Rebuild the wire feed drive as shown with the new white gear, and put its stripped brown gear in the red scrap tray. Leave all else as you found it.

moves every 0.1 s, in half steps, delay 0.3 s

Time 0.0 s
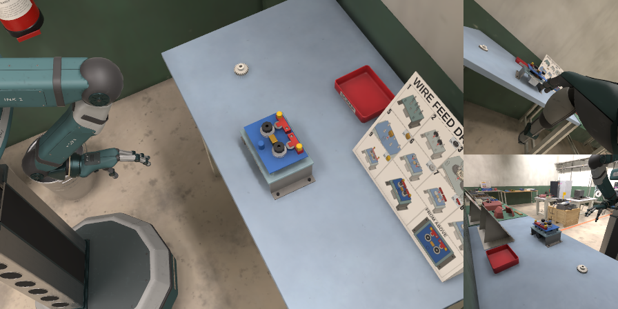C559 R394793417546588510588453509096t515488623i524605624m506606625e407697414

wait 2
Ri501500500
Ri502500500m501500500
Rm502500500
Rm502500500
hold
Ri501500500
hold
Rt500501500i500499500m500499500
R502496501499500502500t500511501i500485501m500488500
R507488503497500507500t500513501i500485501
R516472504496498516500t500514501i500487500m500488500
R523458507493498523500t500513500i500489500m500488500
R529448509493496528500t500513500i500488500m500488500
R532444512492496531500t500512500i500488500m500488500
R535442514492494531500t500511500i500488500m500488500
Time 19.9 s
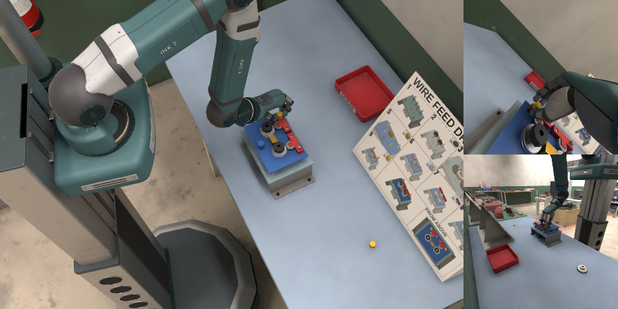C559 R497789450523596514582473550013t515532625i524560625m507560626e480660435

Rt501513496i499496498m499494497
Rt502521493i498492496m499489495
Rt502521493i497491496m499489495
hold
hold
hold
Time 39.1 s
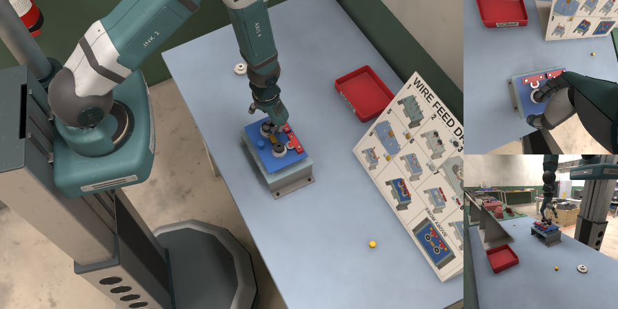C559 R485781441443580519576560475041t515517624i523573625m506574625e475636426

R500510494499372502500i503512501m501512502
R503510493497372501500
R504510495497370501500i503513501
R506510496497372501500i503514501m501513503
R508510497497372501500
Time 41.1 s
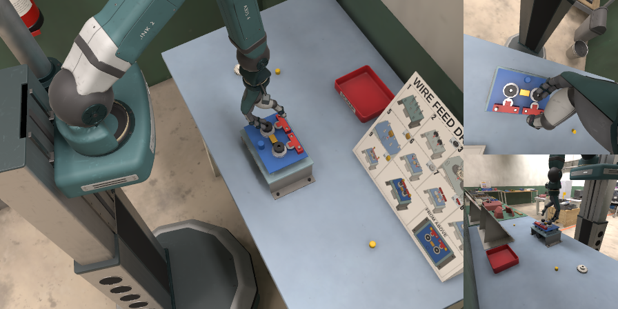C559 R493778439559580488422560516055t515517624i526587626m507587627e469633433

R493500497501626498500i499493500m500492499
R490500498500626500500i499493500
R490500498500626500500m500497499
R491502501500626500500i500497499
R491502505500626500500
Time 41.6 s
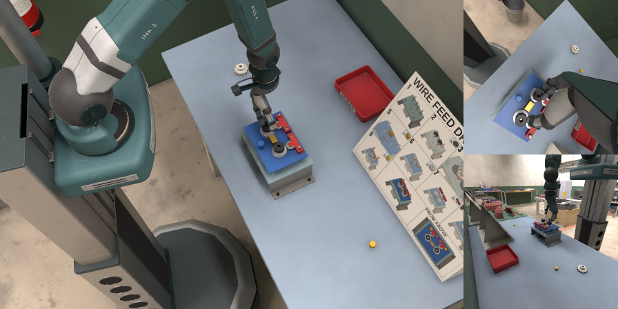C559 R490779436515580442480560577048t515517624i525582626m506579626e470635431

R491500505500626500500i500499500
R493500508500626500500
R496500509501626498500
R498502510501628498500
R501502509500626500500
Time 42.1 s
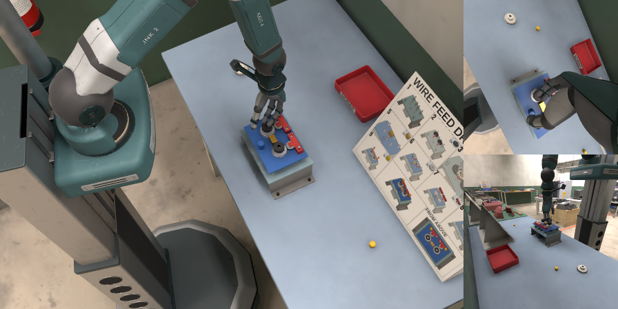C559 R485779437454580461560561552044t515518624i524576625m506576625e473635428

R501502509500626500500
R505500510500626500500
R505502509500626500500
R508502507500626500500
R509502504500626500500
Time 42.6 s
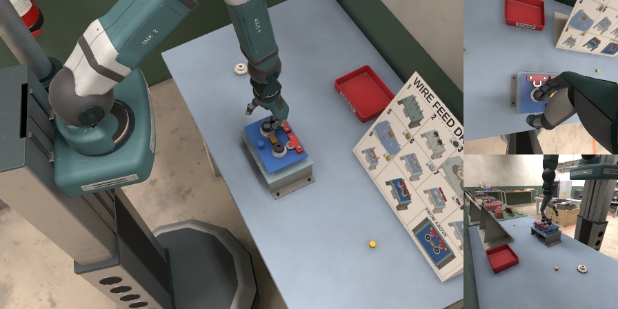C559 R484779442445580524573560468044t515518624i524576625m506576625e473634426

R510502502500626500500
R509502499500626500500
R509502499500618500500
R507502498500578500500
R503502499500532500500
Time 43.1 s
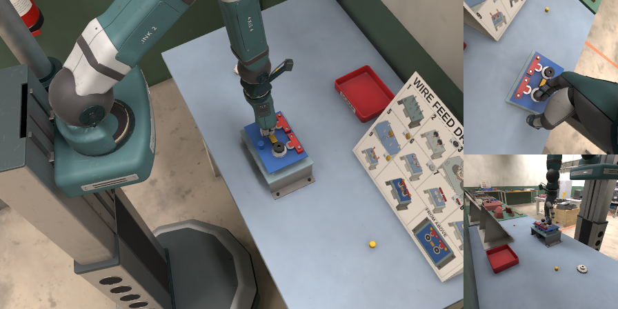C559 R488779445497580560504560420044t515518624i524576625m506576625e472633428

hold
hold
R500510500
R500520500500490500500
R498516499500450500500
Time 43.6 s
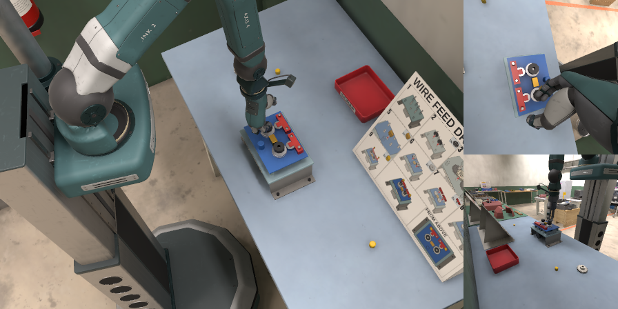C559 R491780444530580552461560431044t515518624i524576625m506576625e470634430

R497510503500406500500i500504500m500503501
R493508506500378500500i500506501m501506502
R492508503500372500500i501507501m501507502
R491508501501372498500i501508501m501508502
R490508498501372498500i501509501m501509502
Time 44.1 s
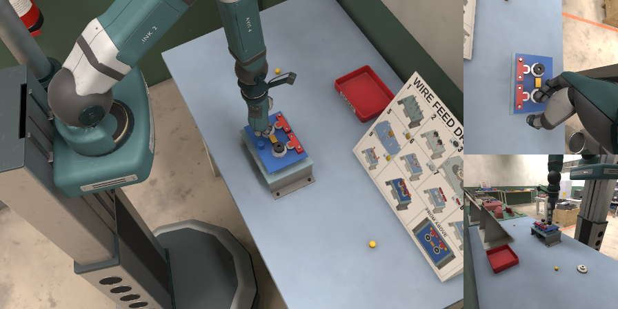C559 R489781444505580560493560420039t515518624i523572624m506572624e473635429

R493508497501372498500i501509502
R493508495500370500500i501510502m502510503
R496508494500370500500i501511502m502511503
R497510492500372500500
R498510493500372500500i501512501m502512502
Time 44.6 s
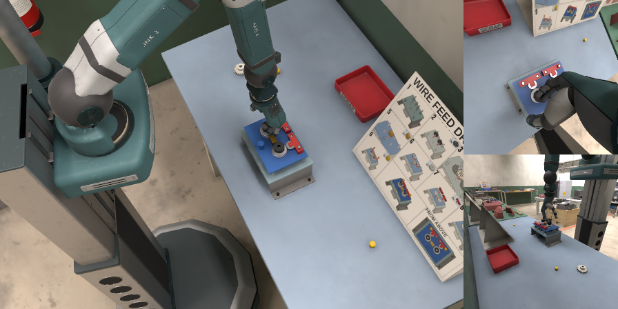C559 R485781442448580531568560459040t515518624i523572625m506572624e474636426

R501510492500372500500i501513501
R503510493500372500500i502513501m501513502
R506510491499372502500i502514501
R509510495497372501500i502515501m501514502
R510510497497372501500
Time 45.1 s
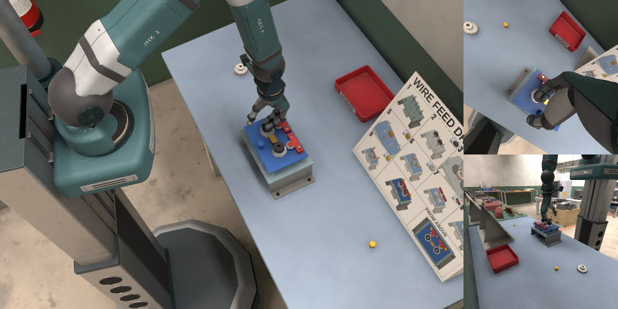C559 R485781438450580468568560543041t515518624i523573625m507573625e474636428

R509510499497372501500i502516501m501515502
R510510502497372501500
R509510504497370501500i502517501m501515503
R509510506497372501500m500516503
R508510507497372501500i502518500
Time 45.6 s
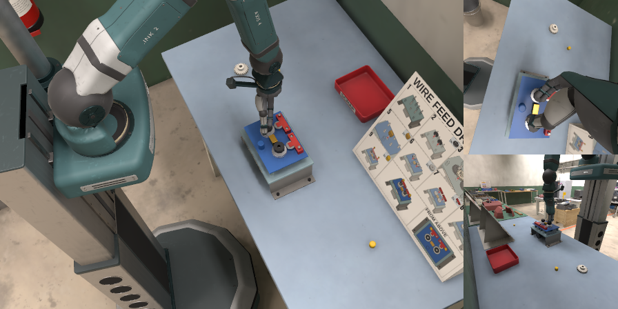C559 R488781435501580440501560580041t515518624i523573625m507574625e472637431

R505510509497370501500m500516502
R504512512497370501500i503518500
R500510511497380501500m500516502
R499498508499422502500
R497488503499476502500
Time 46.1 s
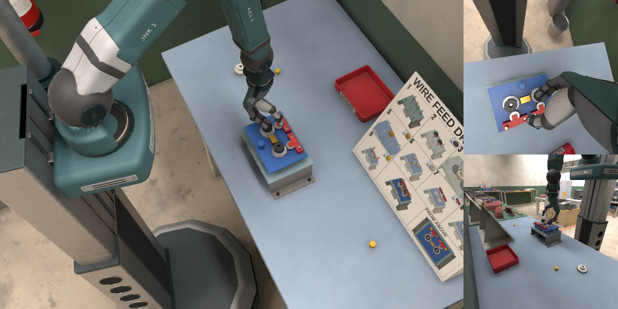C559 R493780438557580480425561527043t515518624i524575625m507575625e470635433

R495490496500542500500i501514500
R497496490500594500500i500508500m500506500
R498500488500622500500i500503500m499501500
R497502490500628500500i499499500m499497500
R494502493500628500500i499496500m500494499
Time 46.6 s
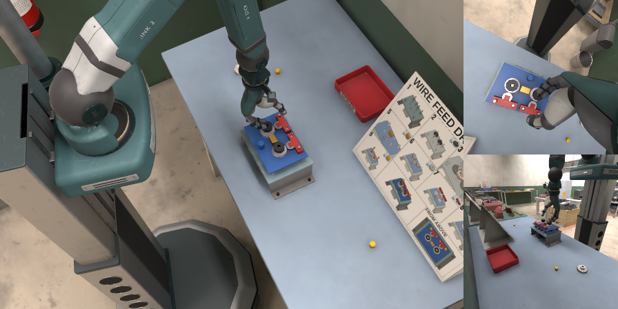C559 R493778440560580494421560508055t515517624i526588626m507588627e468633433

R492502493500626500500i499495500m500491499
R491502494500626500500i499492500m500491499
R491500496500626500500i499492499
R491500501500626500500
R490500503500628500500
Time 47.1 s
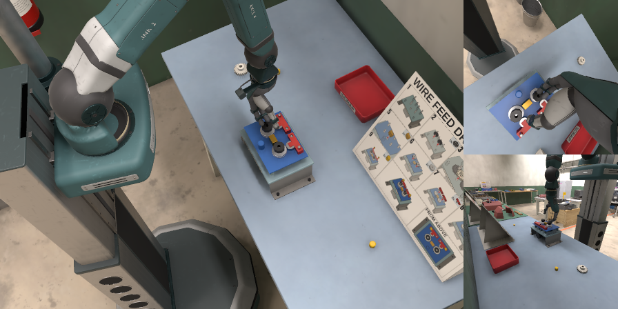C559 R491778436527580446463560571052t515517624i525585626m506583626e470634432

R490502505500626500500i500499500
R491502505501626498500
R495500507501626498500
R496500509500626500500
R498502510500626500500
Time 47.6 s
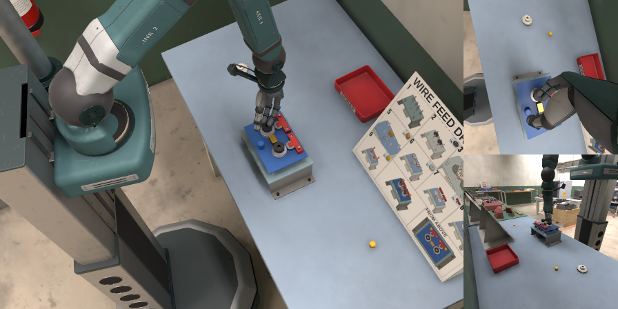C559 R485778437459580456554561558045t515517624i524577625m506577626e473634428

R500502511500626500500
R501500509500626500500
R503500508500626500500
R506502507500626500500
R508502507500626500500
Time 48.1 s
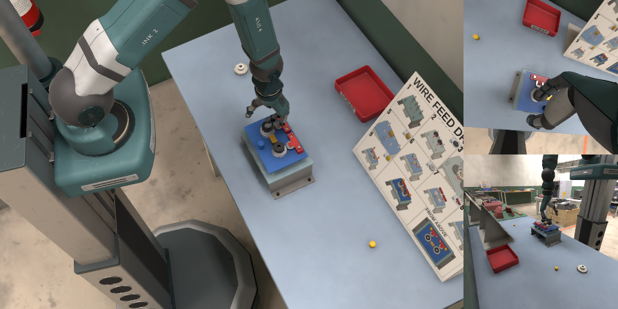C559 R484779441441580511578560486044t515518624i524577625m506577626e473634426

R509502506500626500500
R509502504500626500500
R511502500500626500500
R509504499500618500500
R505502498500578500500
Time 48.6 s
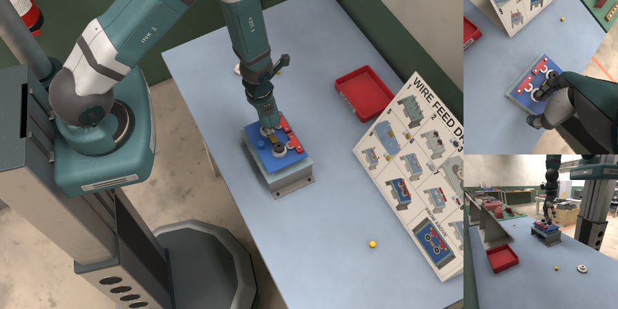C559 R487779444483580558522560423044t515518624i524577625m506577626e472633427

hold
hold
R501500498500500500500
hold
R500502500
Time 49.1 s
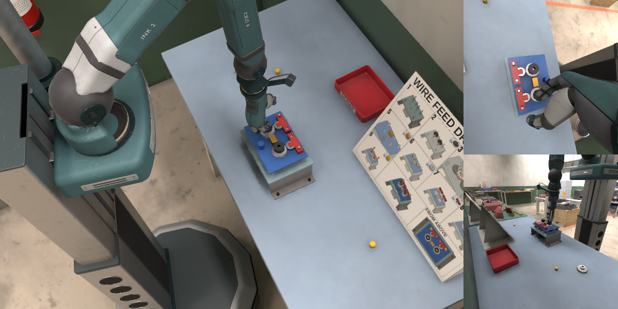C559 R491779444529580552461560430044t515518624i524577625m506577626e470633430

R500512500
R500520500500492500500
R497516501500450500500
R496512505500406500500
R494510504500380500500m501505501
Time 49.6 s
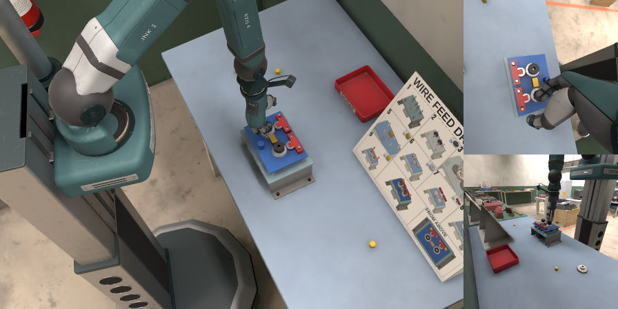C559 R490781444528580553462560430041t515518624i523574625m506574625e471634430

R492510503501372498500i501506501m501507501
R490508503501370498500i501507502
R491508501501372498500i501508502m501509502
R492510499501372498500i501508502m501509502
R493510497500372500500i501509502m501509502
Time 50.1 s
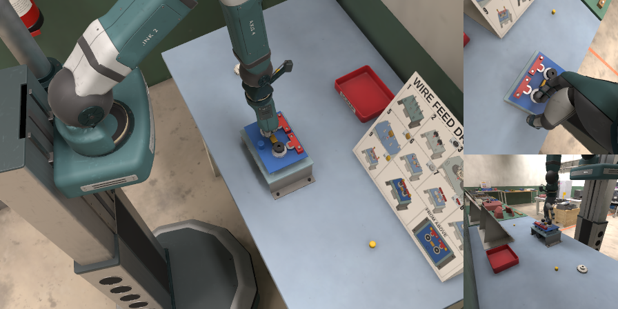C559 R487781444478580556528560425039t515518624i523572624m506572624e473635428

R493510495500372500500i502510501m501510502
R496510494500372500500i502511501m501511502
R497510492500372500500
R499510491500372500500i502512501m501512502
R503510493499372502500i502513501
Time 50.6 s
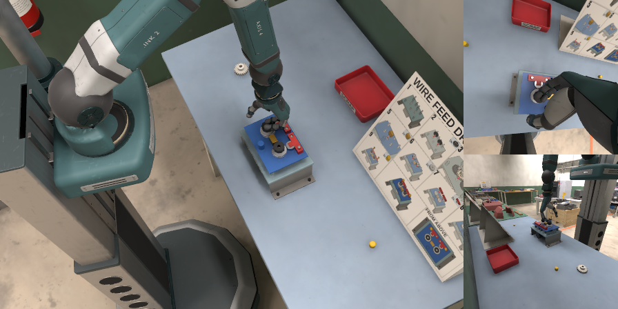C559 R484781440440580500580560501040t515518624i523573625m506573624e474636426

R505510493497370501500m501513503
R507510494497372501500i503514502m501513503
R508510497497372501500m501514503
R510510497497372501500i503515501
R509512499497372501500i502516500m501514502
